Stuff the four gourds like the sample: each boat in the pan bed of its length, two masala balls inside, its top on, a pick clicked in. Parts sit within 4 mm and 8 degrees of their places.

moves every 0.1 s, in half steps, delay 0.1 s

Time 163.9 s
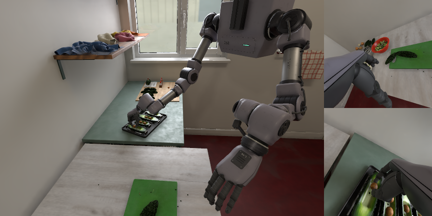C528 R450655487500600500413500549009t515529624i522561625m505545562r488543556l472540551e540580510 L543606331500600500586500551096t515512623i526395624m505394625r484394622l460398603e621579397

Rt500498500i500502500
Ri500503500
Ri500503500m500499502r500499502l500499502
Rt500501500m500499504r500499504l500499503
Rm500499504r500499503
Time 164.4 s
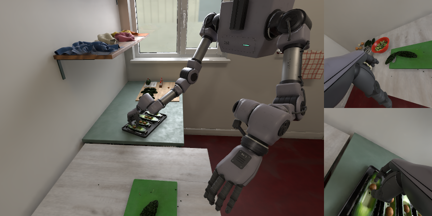C528 R450655487500600500413500549012t515527624i522564625m505545563r488542557l472540552e540580510 L543606331500600500586500551096t515512623i526395624m505394625r484394622l460398603e621579397

hold
hold
R500492500t500497500i500504500m500500501r500499501l500499501
R500482500t500494500i501506500m500500504r500499504l500499503
R501466505m500500506r500499505l500499504
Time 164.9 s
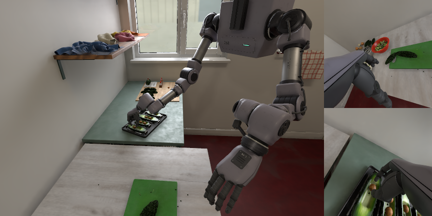C528 R450653487500600500413500549015t515525624i522568625m505544568r489541561l473539555e541581510 L543606331500600500586500551096t515512623i526395624m505394625r484394622l460398603e621579397

R506452518500502500500i500503500m500500505l500499504
R518452551500510500500m500500504r500500503
R531462587501520498500i500501500
R541476614501526498500
R542486624500528500500
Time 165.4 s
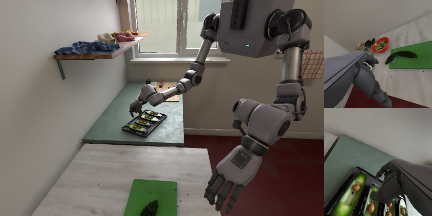C528 R456643502500600500419500559020t515522624i523571625m505544574r489540566l473538559e551588520 L543606331500600500586500551096t515512623i526395624m505394625r484394622l460398603e621579397

R542494626500528500500
R544498628501530498500
R544500628501530498500
R543500629503528499500
R542500626503528499500
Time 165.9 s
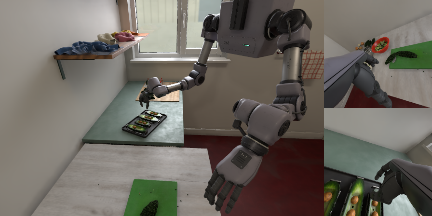C528 R467642535500600500437500577020t515522624i523571625m505544574r489540566l473538559e560593544 L543606331500600500586500551096t515512623i526395624m505394625r484394622l460398603e621579397

R544500628501528498500
R545500626500528500500
R543500625500528500500
R543500625501528498500
R542500626501528498500
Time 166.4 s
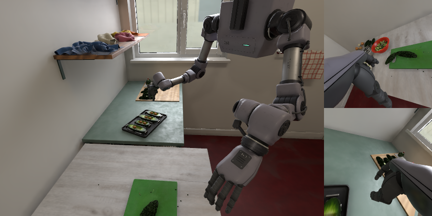C528 R479642568500600500458500591020t515522624i523571625m505544574r489540566l473538559e566588575 L543606331500600500586500551096t515512623i526395624m505394625r484394622l460398603e621579397

R543500625501528498500
R543500625500528500500
R543498622500528500500
R542498624501528498500
R542498624501528498500
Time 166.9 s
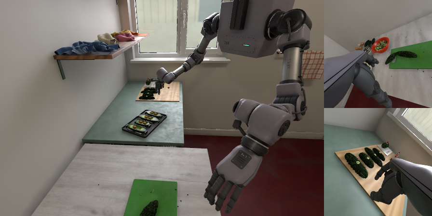C528 R490642600500600500483500598020t515522624i523571625m505544574r489540566l473538559e567566605 L543606331500600500586500551096t515512623i526395624m505394625r484394622l460398603e621579397

R542498624500528500500
R545500626500528500500
R543500625500528500500
R543500625501528498500
R542498624499528497500
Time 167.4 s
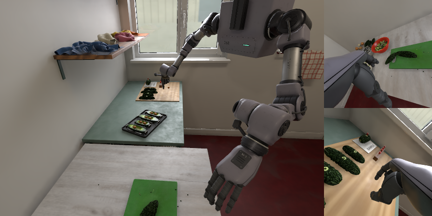C528 R502643633499600500508500600020t515522624i523571625m505544574r489540566l473538559e558537620 L543606331500600500586500551096t515512623i526395624m505394625r484394622l460398603e621579397

R543502625498528499500
R543506622500528500500
R539514608501524498500
R533520588501520498500
R521530555502514501500
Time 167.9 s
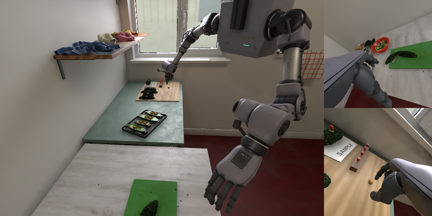C528 R512645662500600499530501595020t515522624i523571625m505544574r489540566l473538559e559537621 L543606331500600500586500551096t515512623i526395624m505394625r484394622l460398603e621579397

R510536525502508501500
R505528503
R501512498501500498500
hold
R498500499
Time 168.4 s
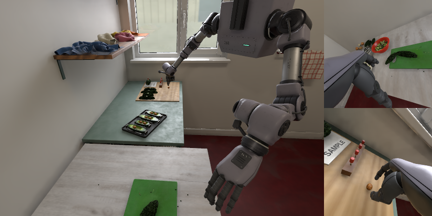C528 R513650666500600500534500594020t515522624i523571625m505544574r489540566l473538559e562547617 L543606331500600500586500551096t515512623i526395624m505394625r484394622l460398603e621579397

hold
hold
hold
R500510504t500501500i500499500
R500522507t500503500i500497500
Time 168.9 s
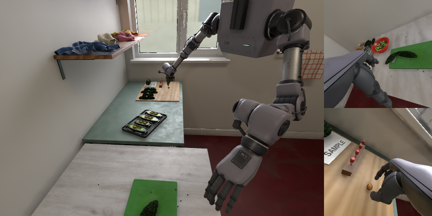C528 R513650666500600500534500594020t515522624i523571625m505544574r489540566l473538559e562548617 L543606332500600500586500551096t515512623i526395624m505394625r484394622l460398603e621579397

R501532505t500508499i499493499m500500498r500500498l500500499
R501534503t500501500i500499500m500499500r500499500l500500501
R501530503t500498500i500502500m500500501r500500501l500500501
R500524500m500500501r500500501
R500512500
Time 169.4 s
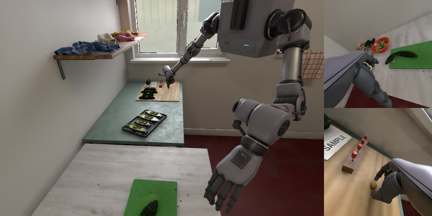C528 R513658667500600500534500594017t515524624i522569625m505543574r489540566l473538560e562559609 L543606331500600500586500551096t515512623i526395624m505394625r484394622l460398603e621579397

R500504500
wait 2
Rt500501500i500499500
Rt500505500i500496500
hold
Ri500496500
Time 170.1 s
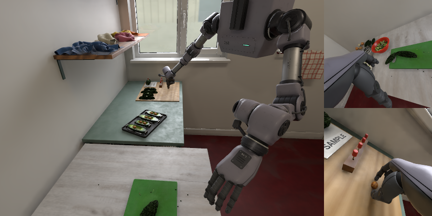C528 R513659667500600500534500594013t515527624i522567625m505544574r489540566l473538560e562560609 L543606331500600500586500551096t515512623i526395624m505394625r484394622l460398603e621579397

Rt500503500i500496500
Rt500503500i500496500
Rt500503500i500496500
Rt500503500i500496500
Rt500501500i500499500
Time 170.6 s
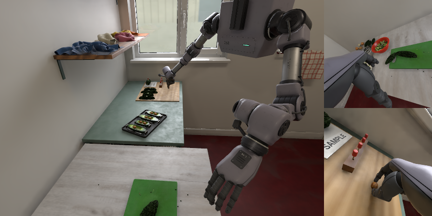C528 R513659667500600500534500594007t515530624i522562626m505544574r489540566l473538560e562560609 L543606331500600500586500551096t515512623i526395624m505394625r484394622l460398603e621579397

Rt501505498i500495498m500500499r500500499l500500499
Rt501509497i499491496m500500497r500500497l500500497
Rt501510497i499490496
R500496500m500500497r500500497l500500497
R500480500t502510498m500500497r500500497l500500498
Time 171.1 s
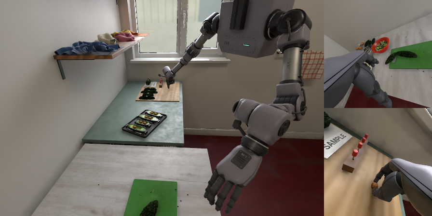C528 R513659667500600500534500594005t514532624i522560625m505544571r489540563l473538557e562560609 L543606331500600500586500551096t515512623i526395624m505394625r484394622l460398603e621579397

R498462499m500500497l500500498
R490440482500494500500m500500497r500500497l500500498
R483434455500486500500
R475442417500478500500m500500497r500501497l500501498
R469462390498476499500
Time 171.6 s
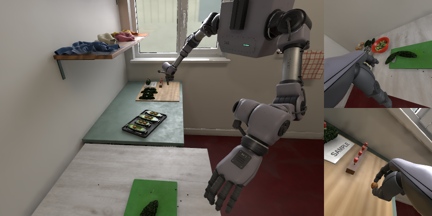C528 R510645658499600501525499597005t514532624i522560625m505544567r488541559l473538554e559536621 L543606332500600500586500551096t515512623i526395624m505394625r484394622l460398603e621579397

R466480374497474498500m500500497r500501498l500501498
R464492375497474498500
R464496375498474499500
R463500372500474500500t503510497m500501499r500501499l500501499
R461502371499472502500
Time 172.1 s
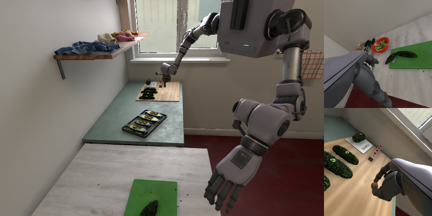C528 R501642626500600501503499600005t514532624i522560625m505544564r488542557l472539552e560539620 L543606331500600500586500551096t515512623i526395624m505394625r484394622l460398603e621579397

R460502370497472501500
R459500372499472502500
R459502375500474500500
R460502373500474500500
R460502373499474502500
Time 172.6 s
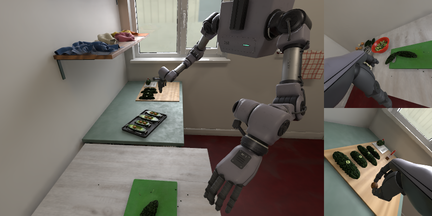C528 R491642593501600500479500598005t515532624i522560625m505545563r488542556l472540551e569571601 L543606331500600500586500551096t515512623i526395624m505394625r484394622l460398603e621579397

R462502374499472502500
R464502375500472500500
R462500374500474500500
R462500374499474502500
R461500376499474502500
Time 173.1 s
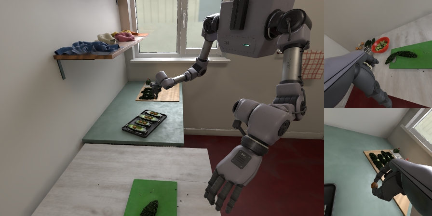C528 R481642560500600500456500590005t515532624i522560625m505545563r488542556l472540551e569590568 L543606331500600500586500551096t515512623i526395624m505394625r484394622l460398603e621579397

R463502377502474501500
R462500374502474501500
R464500375499474502500
R464500378499474502500
R463502377499472502500
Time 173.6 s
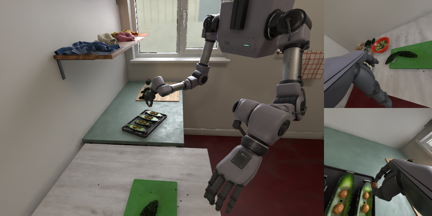C528 R471642528500600501436500577005t515532624i522560625m505545563r488542556l472540551e564594538 L543606331500600500586500551096t515512623i526395624m505394625r484394622l460398603e621579397

R463502377500474500500
R463502377498474499500
R463502377497474501500
R462506378499474502500
R467512393499476502500
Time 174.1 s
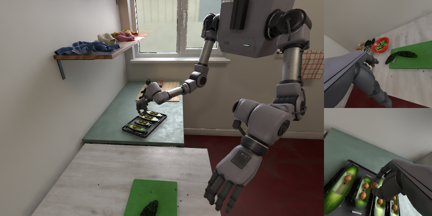C528 R461643496500600501419500559005t515532624i522560625m505545563r488542556l472540551e555588516 L543606331500600500586500551096t515512623i526395624m505394625r484394622l460398603e621579397

R473520409499480502500
R485528444497486501500
R494532475498492499500
R498524496
hold
